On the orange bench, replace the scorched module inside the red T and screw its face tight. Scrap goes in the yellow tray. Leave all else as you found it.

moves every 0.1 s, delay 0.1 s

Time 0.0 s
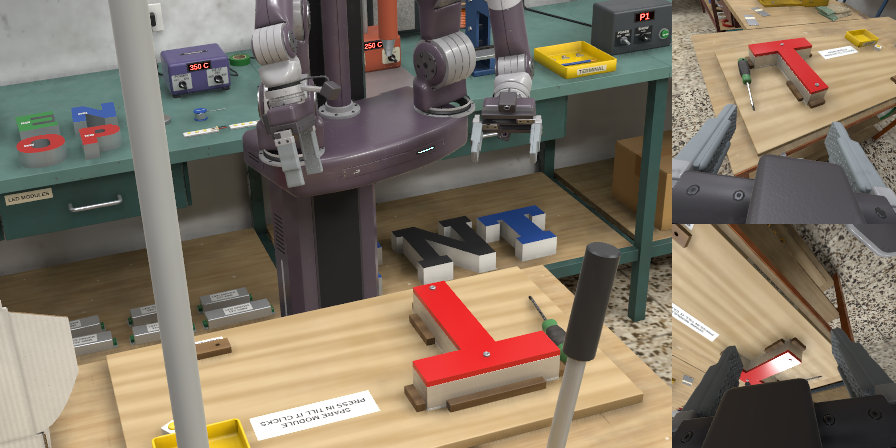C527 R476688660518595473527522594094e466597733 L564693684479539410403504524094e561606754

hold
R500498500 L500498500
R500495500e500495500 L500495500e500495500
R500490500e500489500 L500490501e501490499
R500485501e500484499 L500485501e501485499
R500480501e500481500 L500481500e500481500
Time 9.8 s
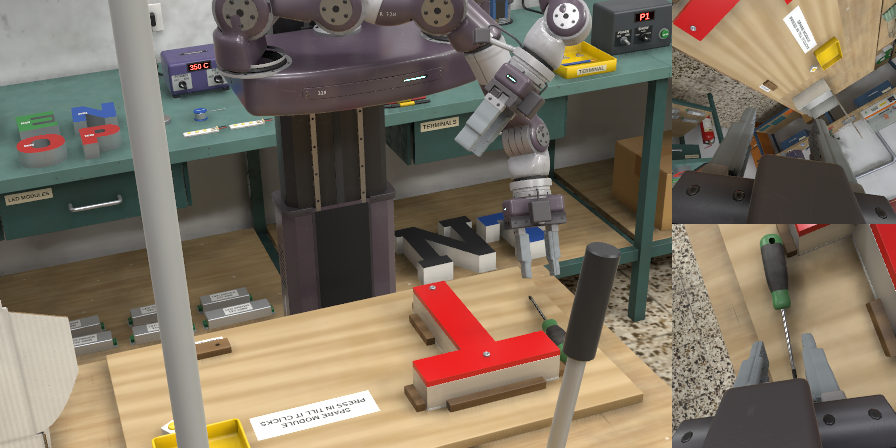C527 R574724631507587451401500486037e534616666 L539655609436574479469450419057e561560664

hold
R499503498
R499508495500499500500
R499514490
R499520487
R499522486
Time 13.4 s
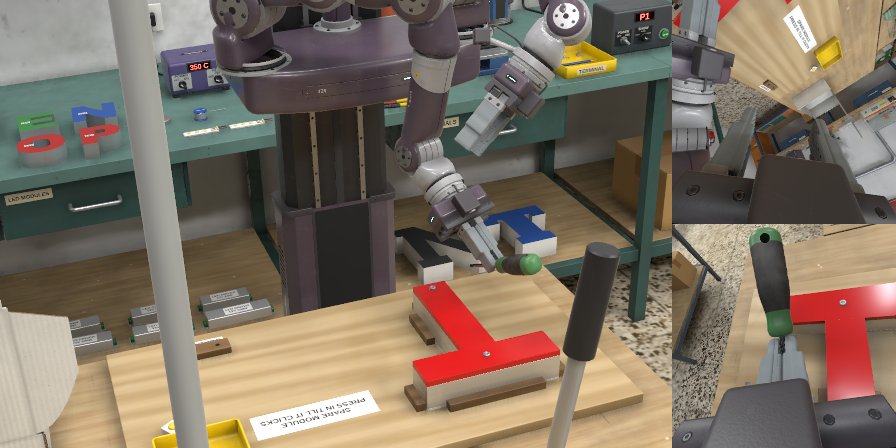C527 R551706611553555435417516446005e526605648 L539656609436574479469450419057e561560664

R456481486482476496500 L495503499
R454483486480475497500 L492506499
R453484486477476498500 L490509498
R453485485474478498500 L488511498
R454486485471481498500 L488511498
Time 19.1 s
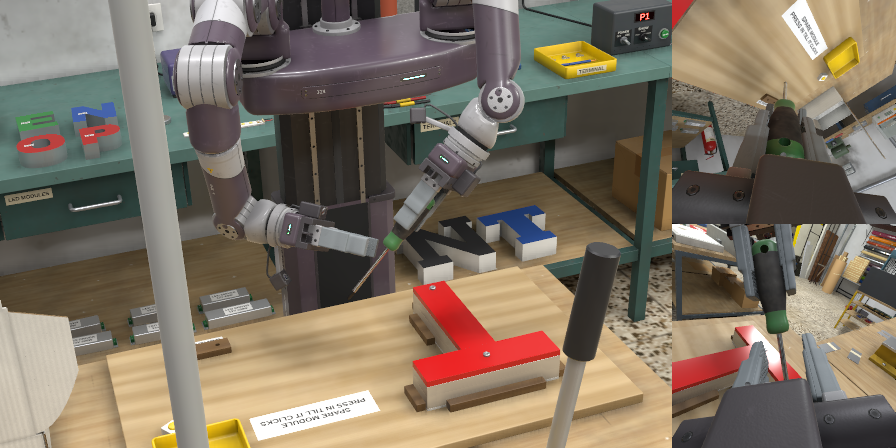C527 R501690601591507460468450419038e444620606 L515682601437576481462449423032e549579649

R456490502 L504497515484538487500
R458492499 L505497517482543486500
R465494498 L506497517481545487500
R476495498 L507498517482546489500
R488497499499500500500 L507499517483547490500
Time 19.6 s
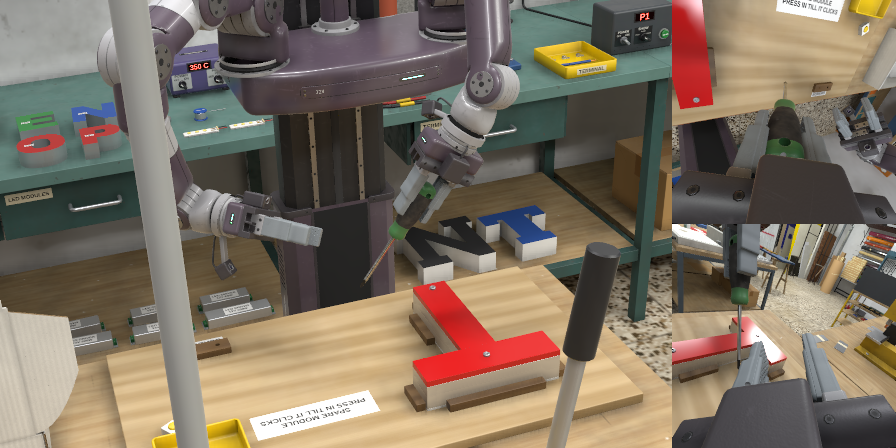C527 R478686601591507460468450419038e417614615 L518681609450586498414450492032e546575652

R496498500 L508499517484547490500
L507499516484547491500
L506499515485548492500
L506499516486549493500
L507499515487549494500
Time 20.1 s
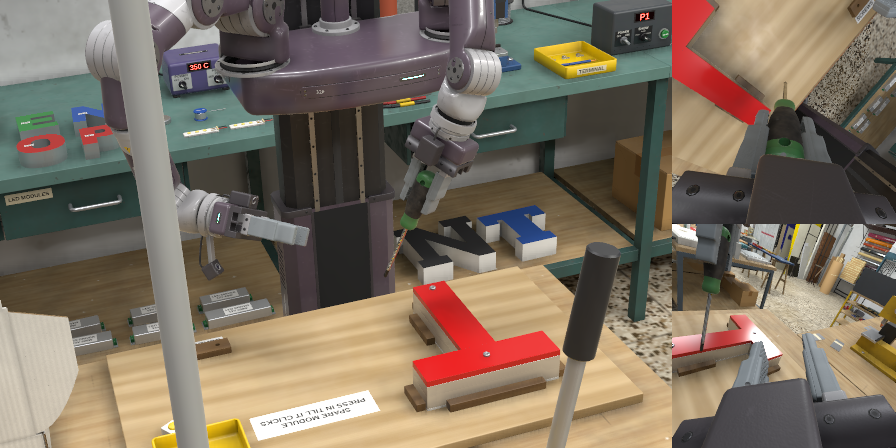C527 R476685601591507460468450419038e416614615 L521681616466594507433471568032e543572655

L507500515488548495500
L507501515489548495500
L506501514490549495500
L506501514491550495500
L506501513491550496500
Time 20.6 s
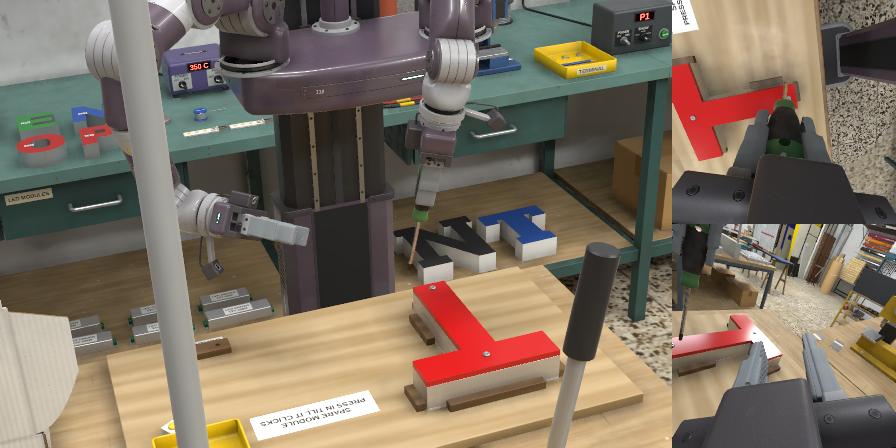C527 R476685601591507460468450419038e416614615 L524682624485599509523495597032e538569661

L506501513492549496500
L506502513493548496500
L506502513494546496500
L504502511496538497500
L503501507497526498500
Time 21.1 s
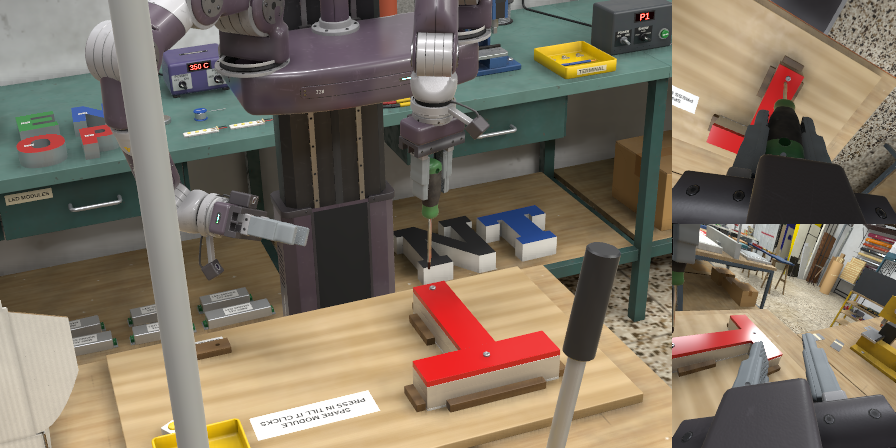C527 R476685601591507460468450419038e416614615 L527683629497600502587501550032e536567665

L502500504498515499500
hold
L501499502500501500500
hold
hold
hold
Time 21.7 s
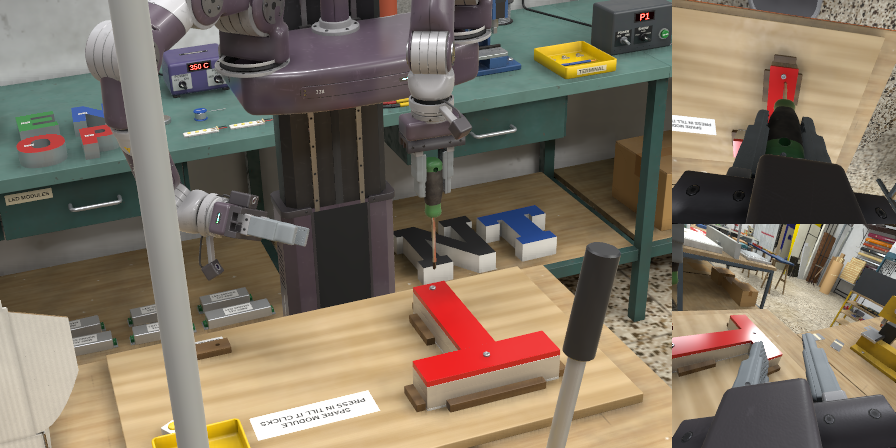C527 R476685601591507460468450419038e416614615 L528683631500600500597500526032e535566666

L500504501
L499508501
L498513501
L498515500
L499514501
L500510501
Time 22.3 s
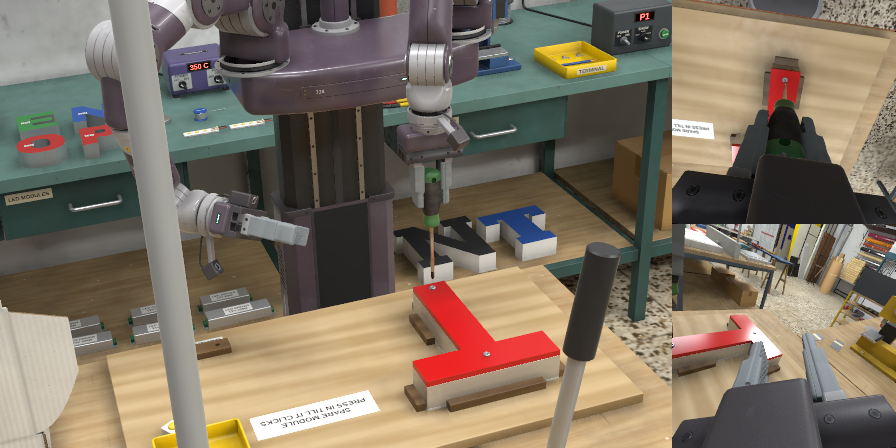C527 R476685601591507460468450419038e416614615 L527689631500600500597500526032e534570663

L501507501
R501499502 L501504501
L501502502
hold
hold
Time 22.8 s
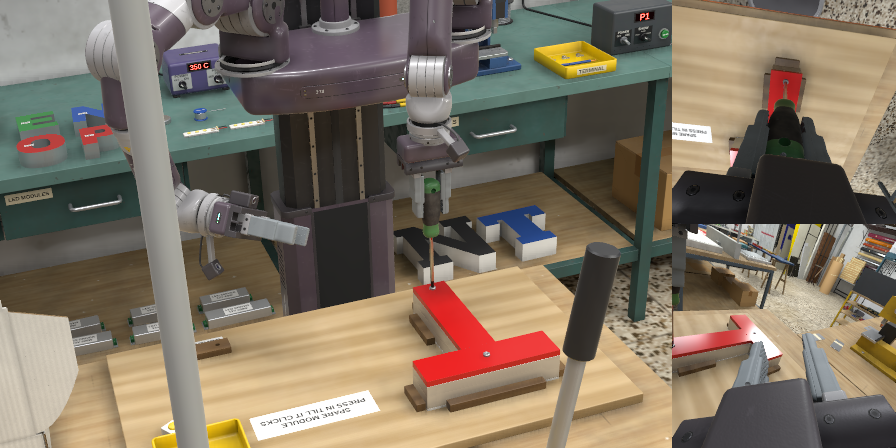C527 R476685601591507460468450419038e416614615 L527693630500600500597500526032e534573661

hold
L500501501500478499500
L500502500500455499500
L501502500499445500500
L501502501499444500500
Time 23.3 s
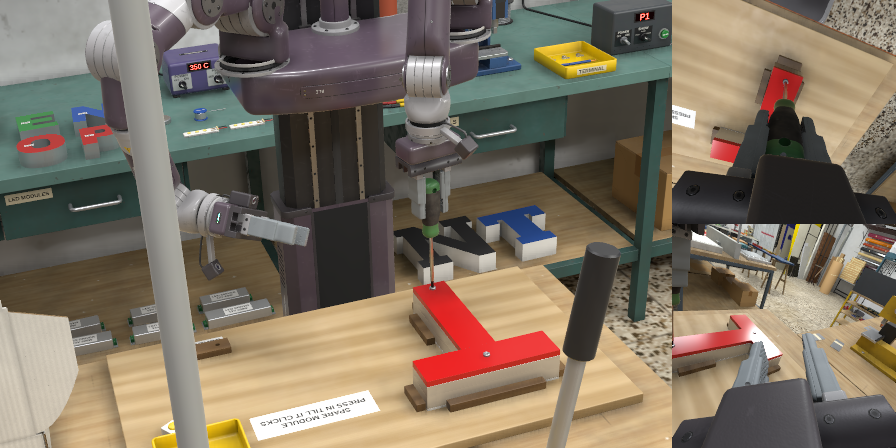C527 R476685601591507460468450419038e416614615 L526693630501600500584499554032e533573661

L501502500499444500500
L501502500499444500500
L502502500499444501500
L502502500499444501500
L501502500499444500500
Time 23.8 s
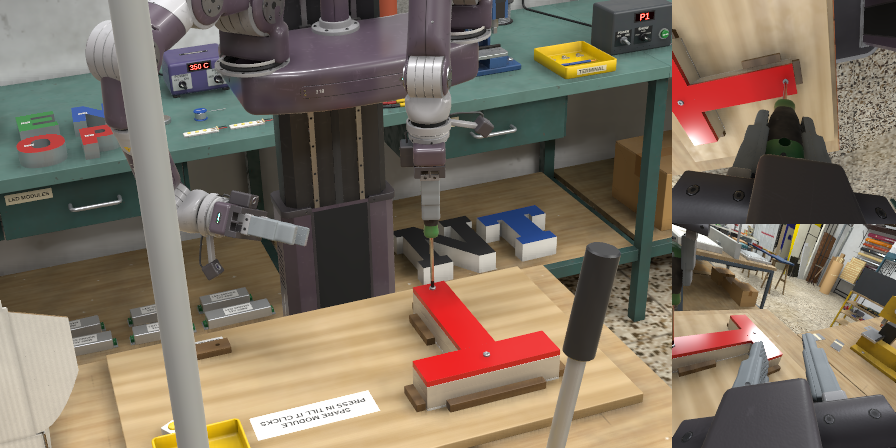C527 R476685601591507460468450419038e416614615 L527693630501600501497499600032e534573661

L501502500498444500500
L501502500498444500500
L502502500498444500500
L502502500498444500500
L502502500498444500500
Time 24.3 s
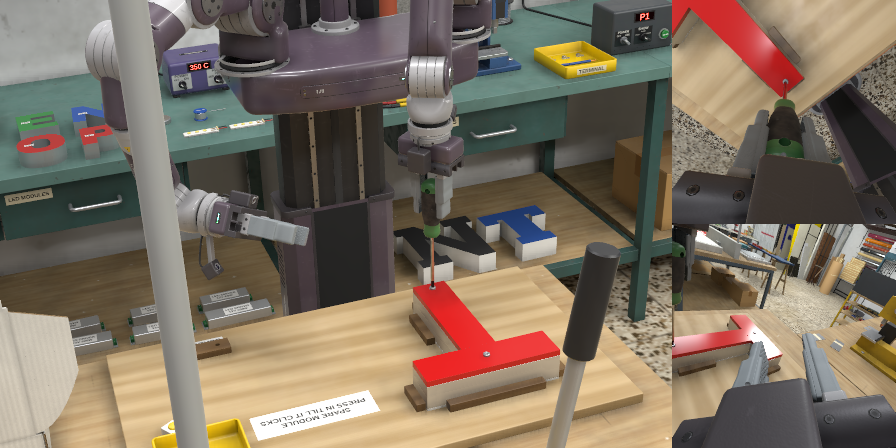C527 R476685601591507460468450420038e416614615 L527692630501600501408500540032e534573661

L502502500498444499500
L502502501498444499500
L502502501498444499500
L502502501498444499500
L502502501498444499500
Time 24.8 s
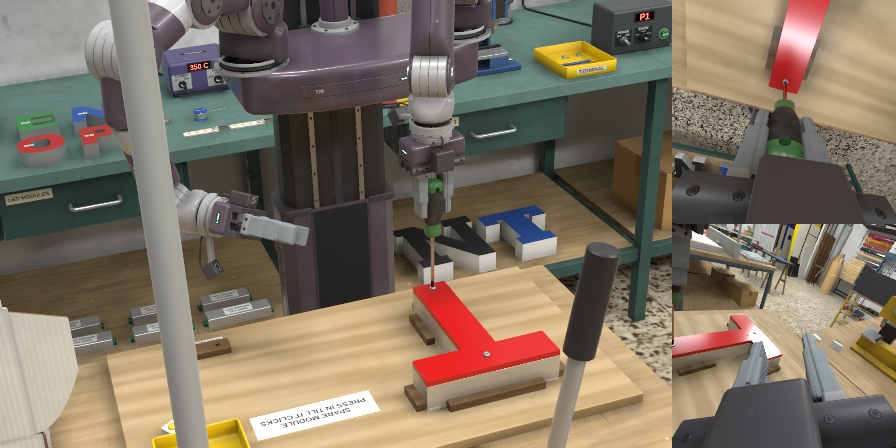C527 R476685601591507460468450420038e416614615 L528692631500600501413501451032e534573661

L501502502498444499500
L501502502499444499500
L500502502499444499500
L500502502499444499500
L500502501499444500500
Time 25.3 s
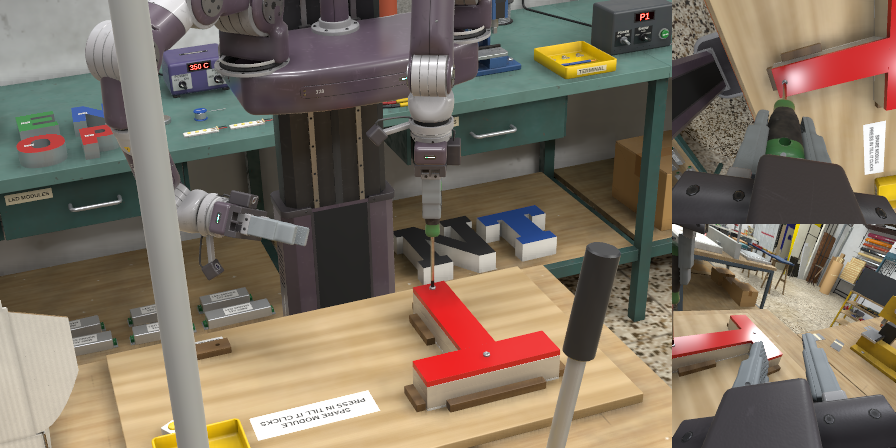C527 R476685601591507460468450419038e416614615 L527692631501600500508500400032e534572661

L500502501499444500500
L500502501499448500500
L500498501499467500500
L501495501499491500500
L501494501500520500500
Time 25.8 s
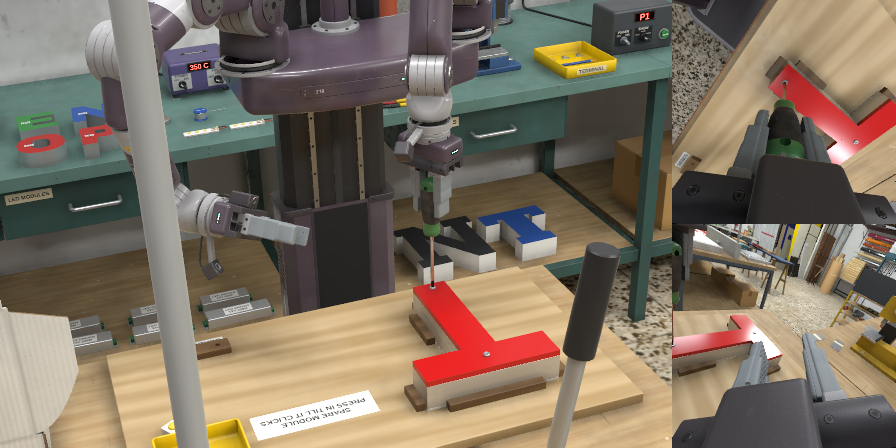C527 R476685601591507460468450419038e416614615 L527692631500600500576500435032e534572661

L501496502500542500500
L501499502500551500500e501500502
L502499501500553501500
L502499500501554501500
L502499500500554500500
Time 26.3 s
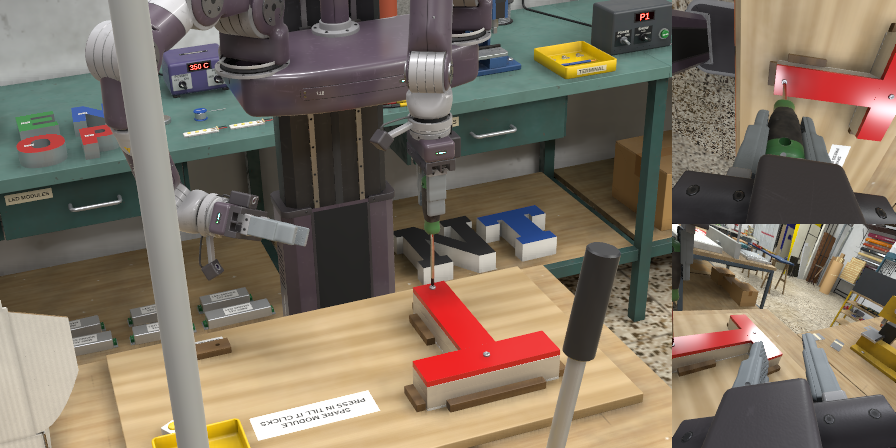C527 R476685601591507460468450419038e416614615 L527691631500600500517500401032e534572662

L501500501500553500500
L501499501500553500500
L501499500501554500500
L501499500501554500500
L501499500500554501500
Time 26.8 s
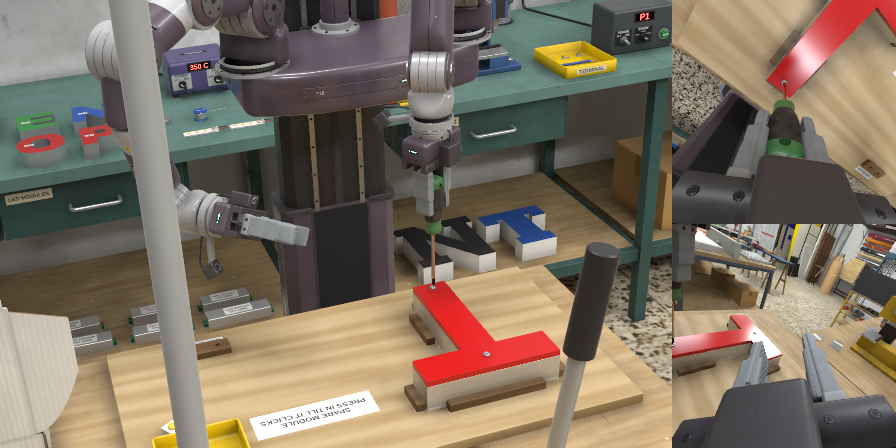C527 R476685601591507460468450419038e416614615 L528691630501600500427500432032e534571661

L501499500500554501500
L500499501500554500500
L500499501500554500500
L500499501500554500500
L500499501500553500500
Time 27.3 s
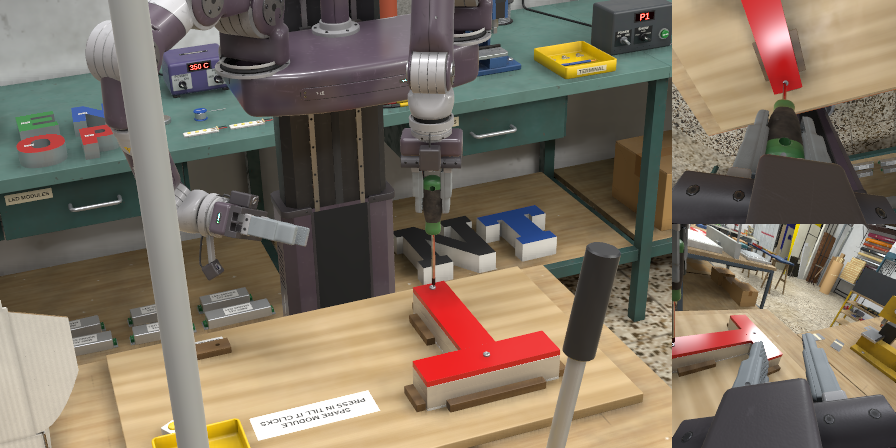C527 R476685601591507460468450419038e416614615 L528691630500600500403500526032e534571661

L499500501500553500500
L499500502500554500500
L500499502500554500500
L500499502500554500500
L500499501500554500500
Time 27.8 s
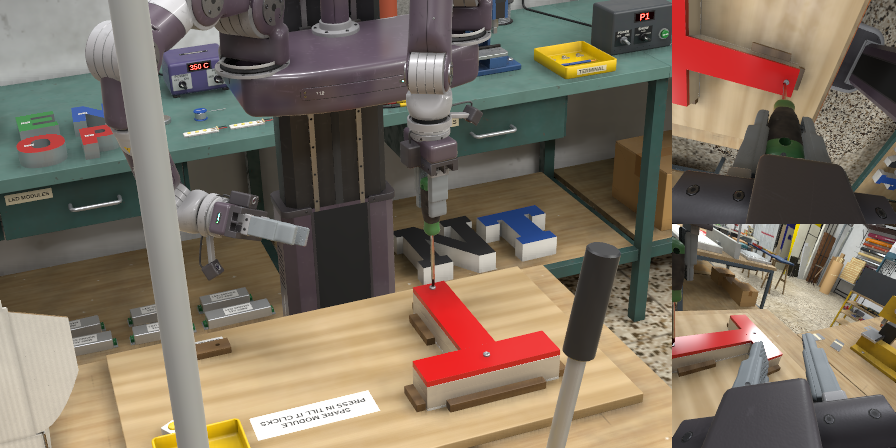C527 R476685601591507460468450419038e416614615 L527691630501600500479500598032e533571661

L500499501500554500500
L500499502500553501500
L500500503500550501500
L500503502500532500500
L501506502
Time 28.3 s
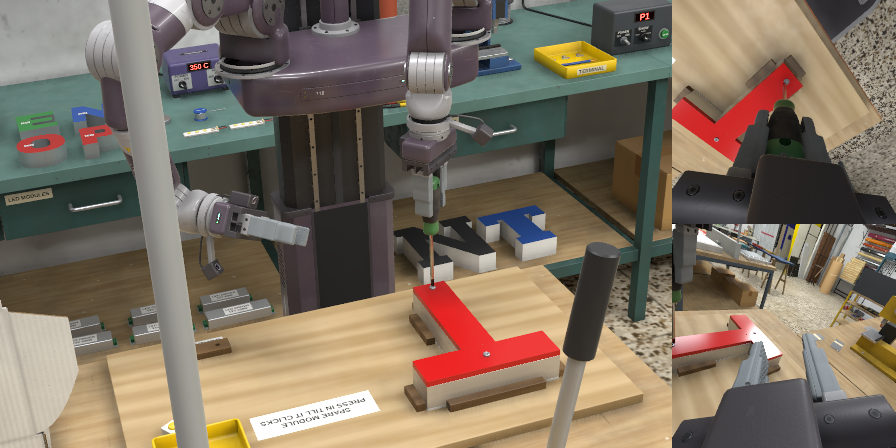C527 R476685601591507460468450419038e416614615 L527691630500600500566500575032e533571660

L501505502
L501505502500500500500
hold
hold
L501500501
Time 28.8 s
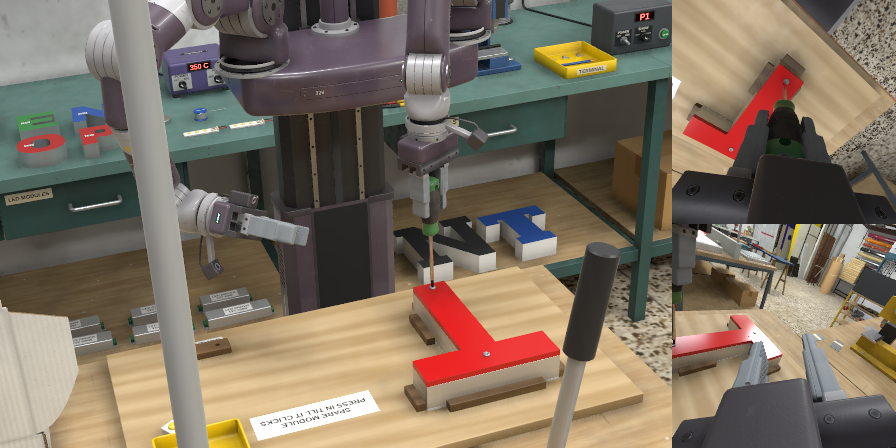C527 R476685601591507460468450420038e416614615 L526692630501600500570500572032e533572660

L501496502
L502495502
L502497503
L501502503
L501507503
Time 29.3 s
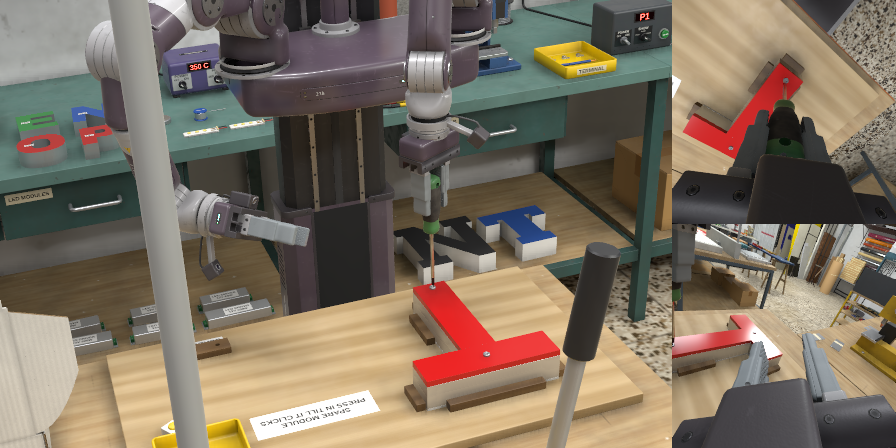C527 R476685601591507460468450419038e416614615 L527691630501600500570500572032e533571661

hold
L501502501
L501501501
hold
L501501501500497500500
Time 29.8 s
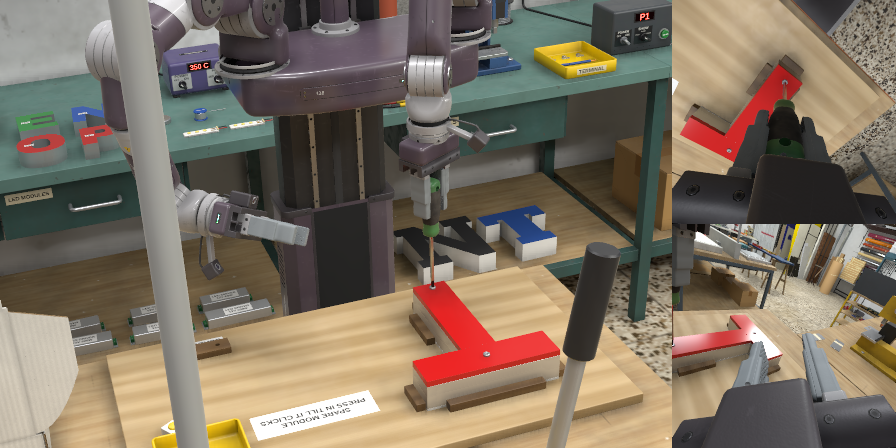C527 R476685601591507460468450419038e416614615 L527692631500600500570500572032e533572660

L501501501499478500500
L501502501499458500500
L500502500499448500500
L500502500500445500500
L501502500499445500500
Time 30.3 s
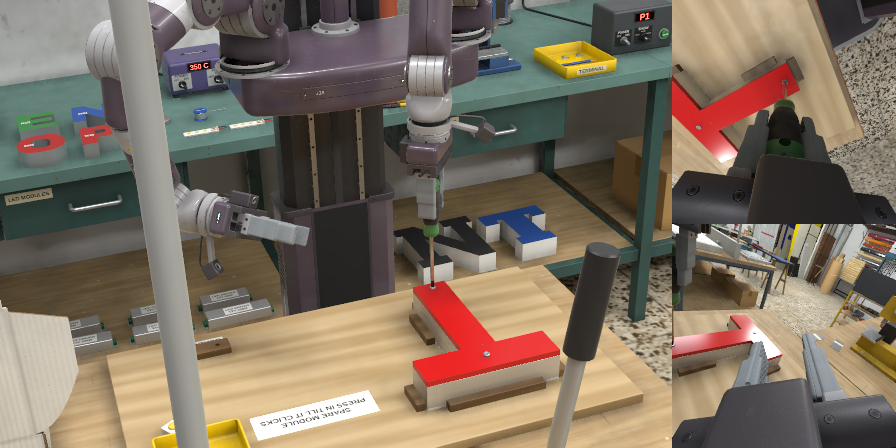C527 R476685601591507460468450420038e416614615 L527692631501600500526500597032e533572660

L501502500499446500500
L501502500499446500500
L501502500499445500500
L501502500499445500500
L502502500498445500500
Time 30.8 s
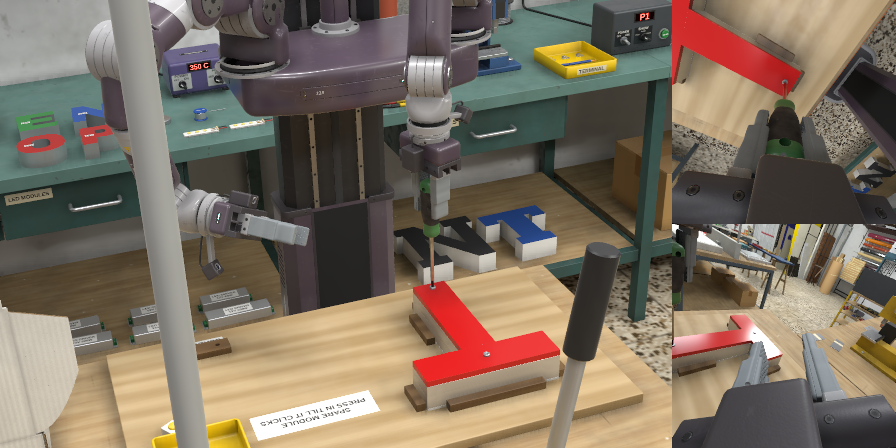C527 R476685601591507460468450420038e416614615 L527692630501600501425500567032e533572659

L502502500498445500500
L502502499498446500500
L502502499498446500500
L502502500498445499500
L502502500498445499500
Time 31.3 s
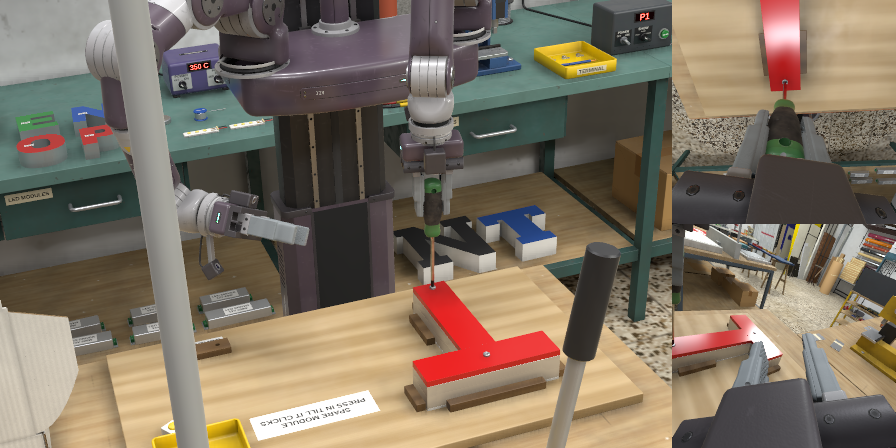C527 R476685601591507460468450420038e416614615 L527692630500600501401500483032e534572659

L502502501498446499500
L502502501498446499500
L502502501499445499500
L502502501499445499500
L502502502499445499500
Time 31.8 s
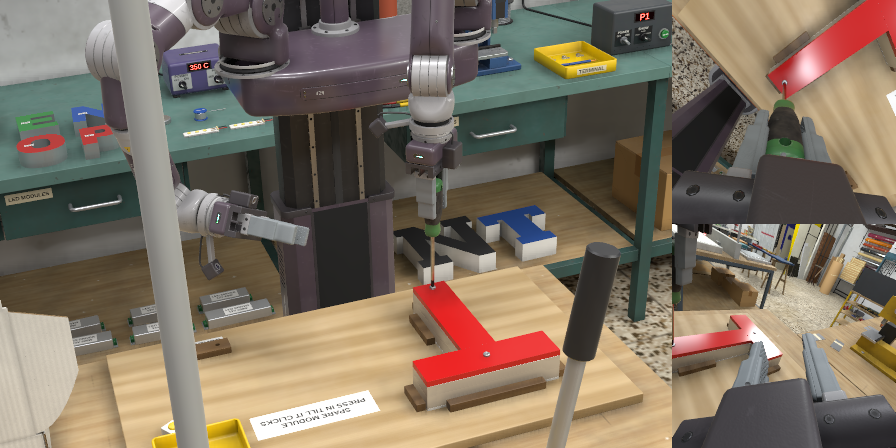C527 R476685601591507460468450420038e416614615 L528692630500600501470501404032e534572659

L501502502499446499500
L501502502499446499500
L501502502499445499500
L501502502499449499500
L501498501499468499500
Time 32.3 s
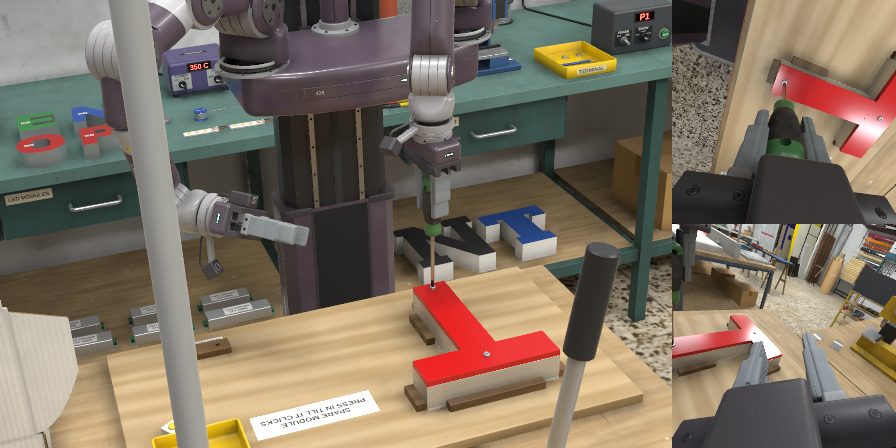C527 R476685601591507460468450420038e416614615 L528692631500600501556501417032e534572660

L501495501499491499500
L501494500499519500500
L501497501500542500500
L501498501500552500500
L501499501500553500500
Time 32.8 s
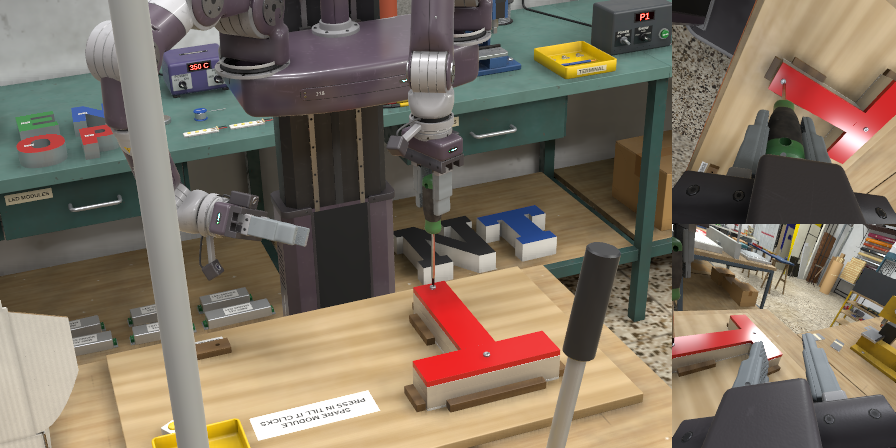C527 R476685601591507460468450419038e416614615 L528691631501600500545500411032e534571660

L501499500500553501500
L501499500501554501500
L501499500501554500500
L501500500500553500500
L500500501500553500500
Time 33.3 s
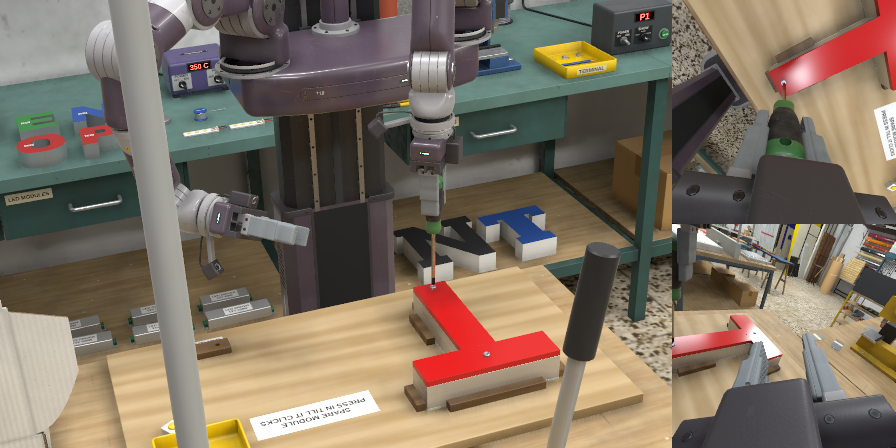C527 R476685601591507460468450419038e416614615 L528691630500600500458500409032e534570660

L500499501500554500500
L500499501500554501500
L500499501501554501500
L500499501500554500500
L499499501500554500500
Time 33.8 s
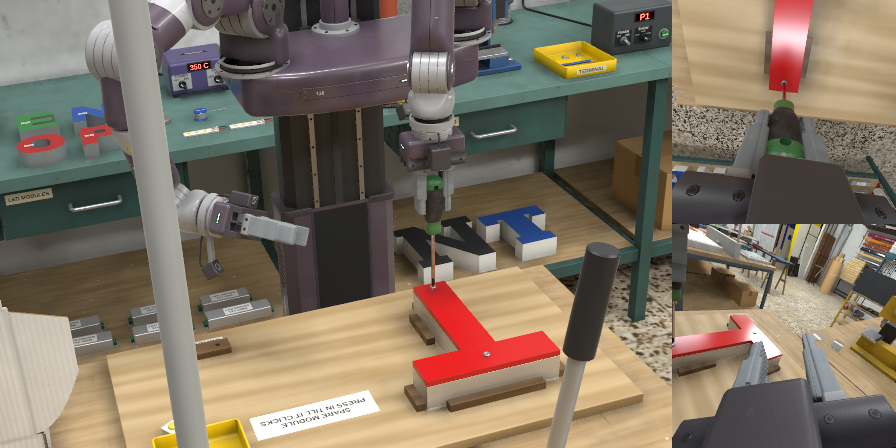C527 R476685601591507460468450419038e416614615 L528691630500600500401500486032e534571659

L499499501500554500500
L500499502500554500500
L500499502500553500500
L500499502500553500500
L500499502500554500500
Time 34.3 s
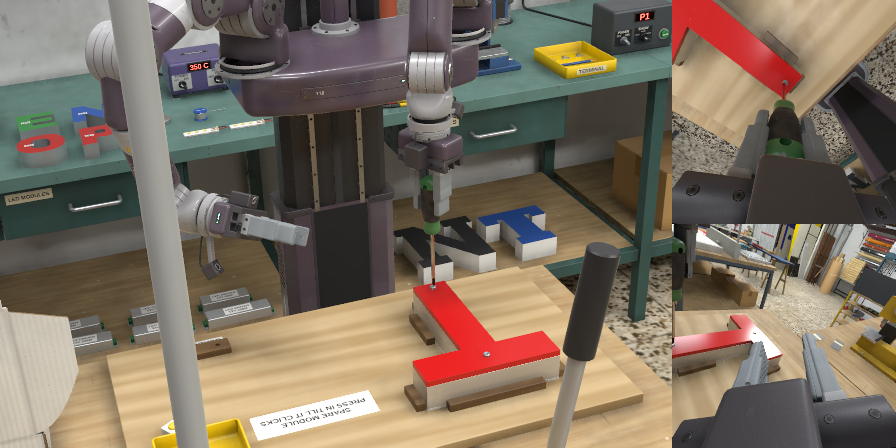C527 R476685601591507460468450419038e416614615 L527691630501600500434500575032e533570659

L500499503500554500500
L500499503500554500500
L501499502500554501500
L501499502501553501500
L501500502500550500500
